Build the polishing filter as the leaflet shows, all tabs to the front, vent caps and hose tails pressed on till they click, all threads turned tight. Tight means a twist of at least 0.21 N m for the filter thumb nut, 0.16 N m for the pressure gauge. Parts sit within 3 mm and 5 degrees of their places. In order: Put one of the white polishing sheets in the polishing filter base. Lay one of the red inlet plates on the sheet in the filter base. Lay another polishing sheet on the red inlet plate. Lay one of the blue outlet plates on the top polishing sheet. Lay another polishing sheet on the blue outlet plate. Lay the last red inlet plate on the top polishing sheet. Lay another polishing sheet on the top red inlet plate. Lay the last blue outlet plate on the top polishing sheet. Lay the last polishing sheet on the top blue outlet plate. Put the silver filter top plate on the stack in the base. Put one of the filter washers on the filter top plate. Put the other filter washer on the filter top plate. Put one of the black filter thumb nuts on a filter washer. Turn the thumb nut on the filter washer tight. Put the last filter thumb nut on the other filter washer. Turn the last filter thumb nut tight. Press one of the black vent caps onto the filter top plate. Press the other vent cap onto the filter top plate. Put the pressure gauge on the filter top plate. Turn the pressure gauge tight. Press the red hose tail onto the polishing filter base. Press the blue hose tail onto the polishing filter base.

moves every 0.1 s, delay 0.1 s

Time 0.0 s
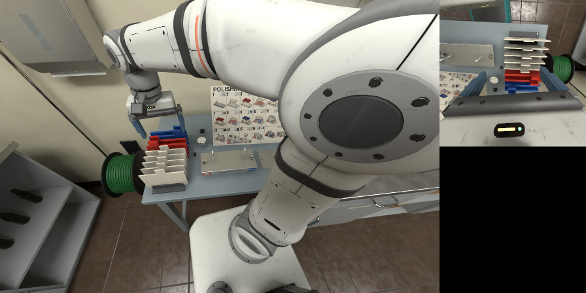C551 R455585333500600500403500477110e526515274

hold
R500498500
R500493500e500493500
R500486500e500486500
R500481500e500480500
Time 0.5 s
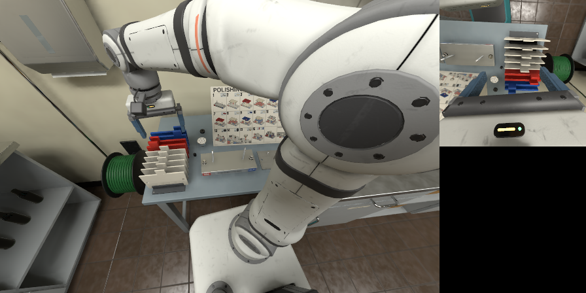C551 R455584333500600500403500477110e526515274

R500476500e500479500
R500473500e501479500
R500477500e500480500
R500480500e500480500
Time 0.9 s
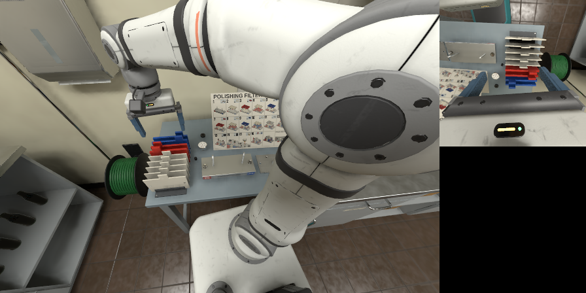C551 R455583333500600500403500477110e526516274

R500480500e500479500
R500479500e500479500
R500479500e500479500
R500479500e500479500
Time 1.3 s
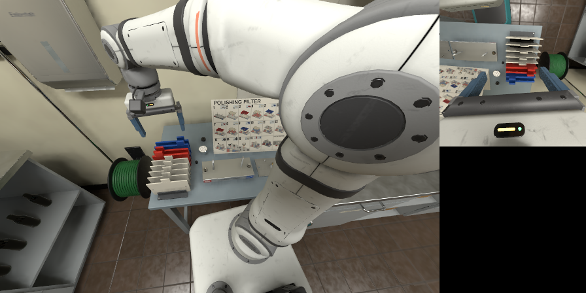C551 R455583333500600500403500477110e526515274

R500480500e500479500
R501479500e500479500
R500479500e500479500
R500479500e500479500
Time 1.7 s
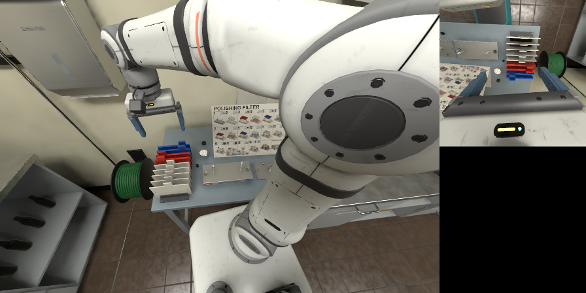C551 R455583333500600500403500477110e526515274

R500480500e500479500
R500483500e500479500
R500489500e499483500
Re500491500
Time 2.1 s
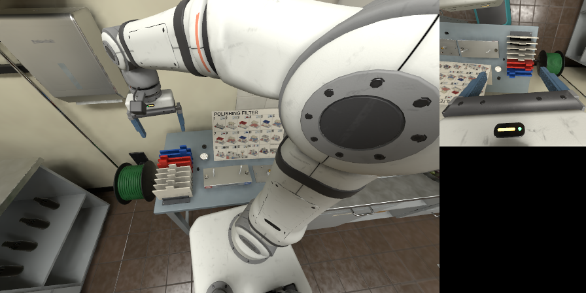C551 R455584333500600500403500477110e526516274

R500499500
hold
hold
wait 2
B495500500
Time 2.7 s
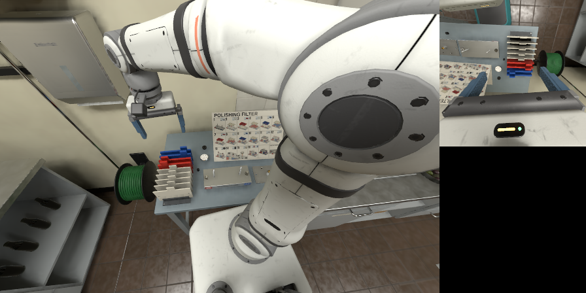C551 R455585333500600500403500477110e526515274

B487500500
B478500500
B471500500
B464500501
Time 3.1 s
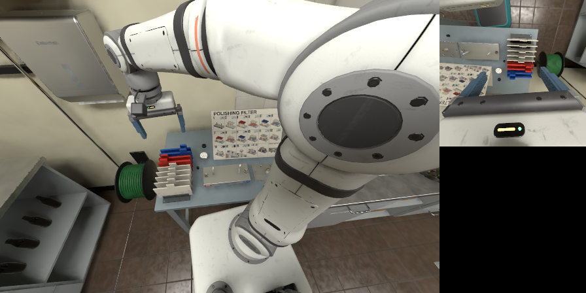C551 R455585333500600500403500477110e526515273

B457500501
B453500501
B450500501
B448500502
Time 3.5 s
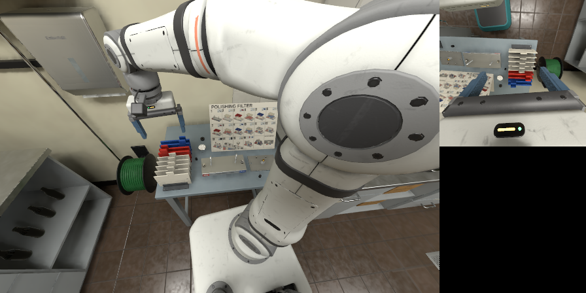C551 R455585333500600500403500477110e526515271

B449500502
B451500502
B454500502
B459500502
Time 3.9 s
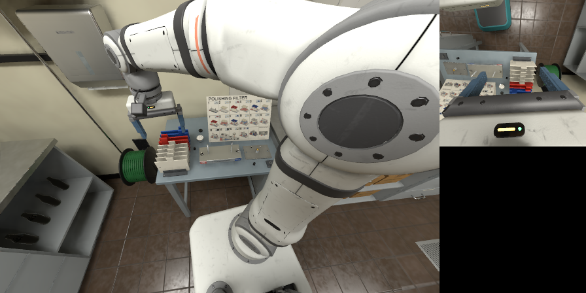C551 R455585333500600500403500477110e526515274

B466500502
B474499502
B482499502
B490499502
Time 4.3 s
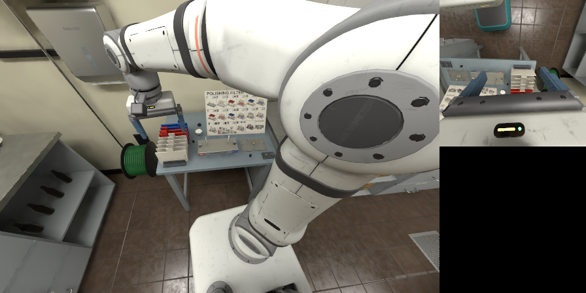C550 R455585333500600501403500477110e526515274

hold
hold
hold
hold
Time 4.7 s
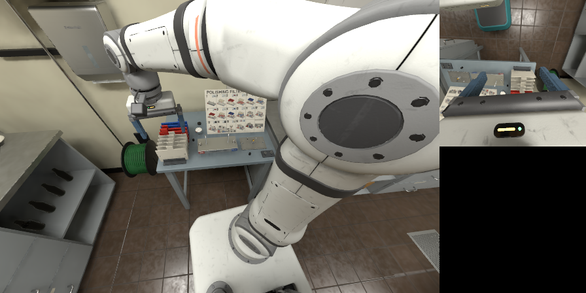C551 R455585333500600500403500477110e526515274

R494514510495511504460 B500500500
R487528520491521508460
R483535526489526508460
R484534525489526508460
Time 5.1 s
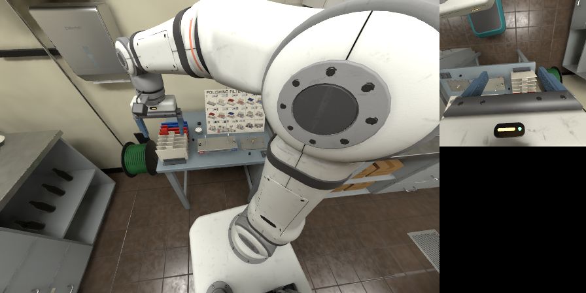C551 R451593338492599493400492497095e520515280

R485533524489526508460
R485533525490526508460
R484534527490527508460
R484534526490527507460
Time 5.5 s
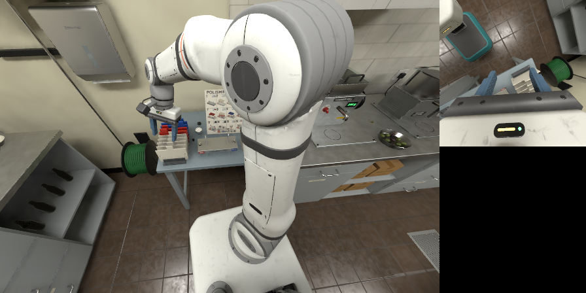C551 R445607349476595483409483537059e512518293

R484533526490527507465
R484533527490527506500
R484534528490527505500
R484535528491527505500
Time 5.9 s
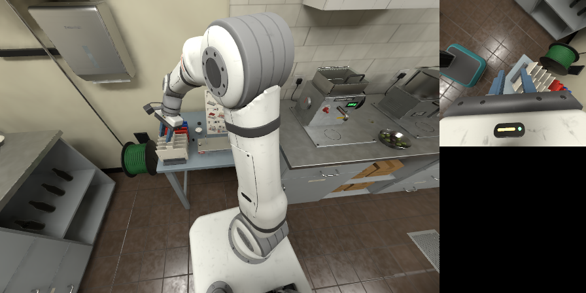C551 R438621361460590481432485572023e505524307

R484535528491528505500
R484535528491528504500
R484535529492527504500
R485534527492525503500
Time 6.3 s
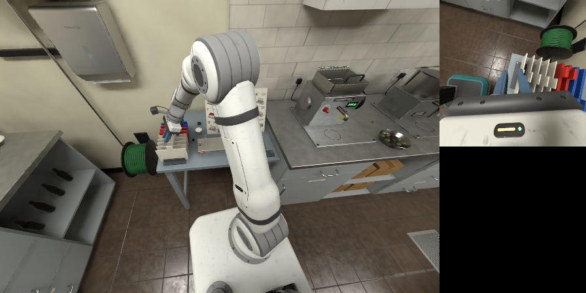C551 R431637373448584488467494594019e499531319

R490530519495518502500
R494524511498510502500
R498513504499504501500
hold
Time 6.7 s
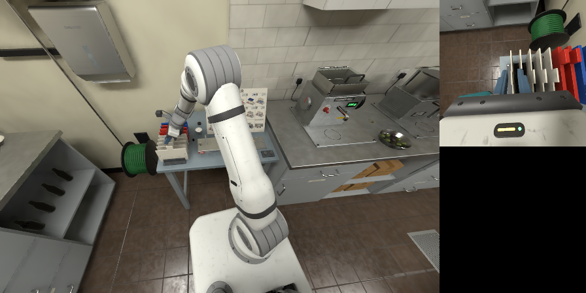C551 R427649380443582494490500599019e495537326

hold
R499499499
hold
R500500500
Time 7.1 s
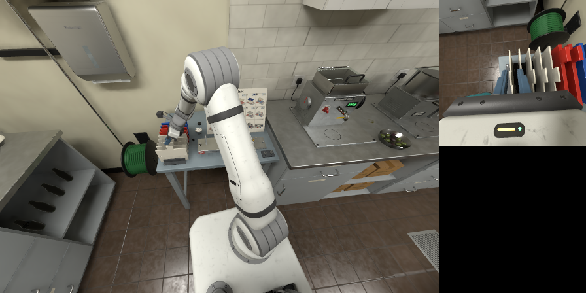C551 R427649380443582494490500599019e495537326

R501504499
R502510496
R502516495501500500500
R502518496
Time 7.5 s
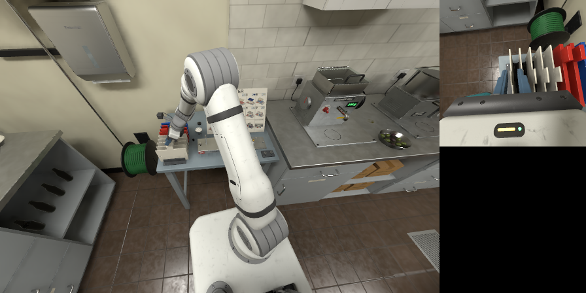C551 R427652380443582494490500599019e494538327

R501518497
R500519499
R500514499
R501507499
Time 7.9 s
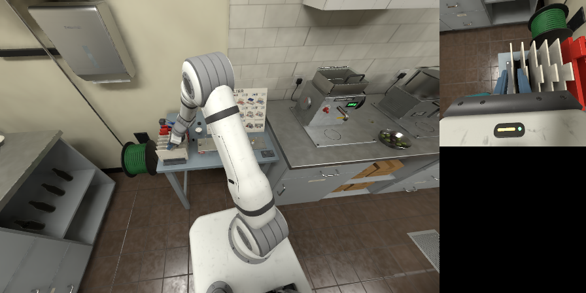C551 R428659379443582495490499599019e493541330

hold
hold
R500499500500499500481
hold
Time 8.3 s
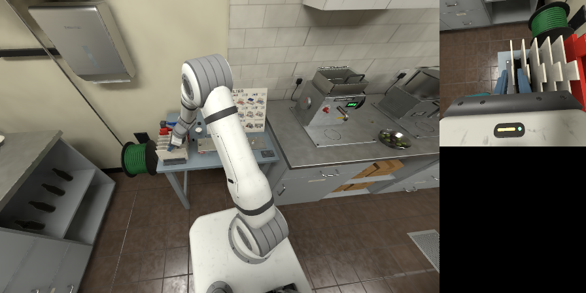C551 R428661379443582495490499599019e492542331

R500500500
hold
hold
hold
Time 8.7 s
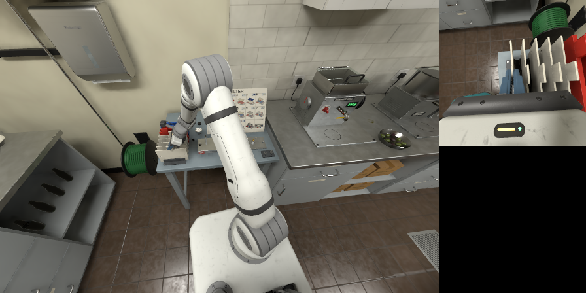C551 R428661379443582494489499599003e492542331

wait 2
R499476500
R500453500
R502443496502500500500
R505446491505500500500
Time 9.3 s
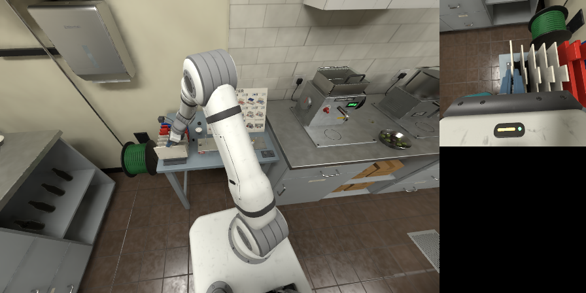C551 R428651378443582494489499599003e495537326

R510455480511500501500
R516463469518500501500
R520470467522500500500
R519475474523499497500
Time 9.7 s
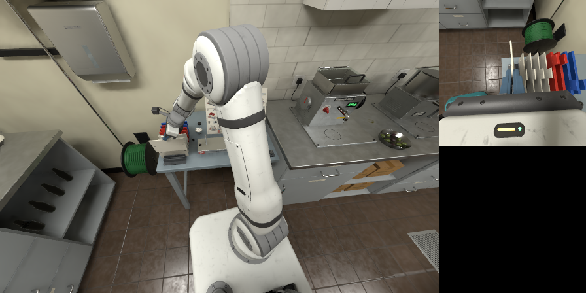C551 R432631371442581508490483598003e505524307

R516485490523497493500
R514493504523497490500
R512500513522497488500
R513505517522497487500
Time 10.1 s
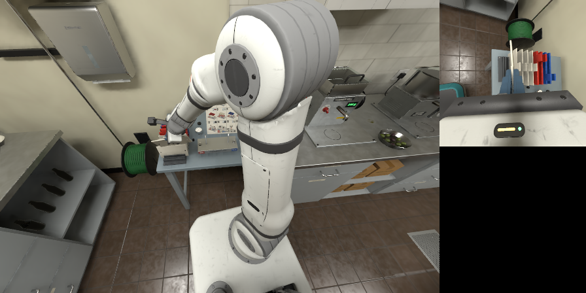C551 R439624365448578534484452586003e513517290

R515508518522496487500
R516510518522496488500
R519512519522495489500
R522513520523494490500
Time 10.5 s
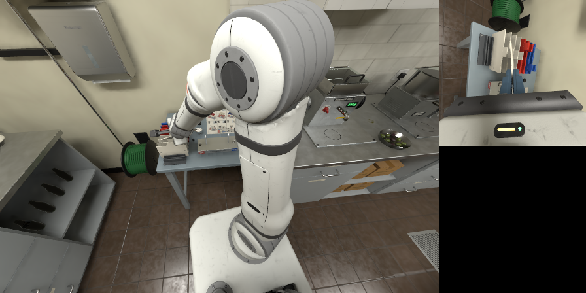C551 R445627372460573556468432566003e511518291

R529516522523494491500
R534518523523493494500
R541520525522492498500
R546522525520491503500
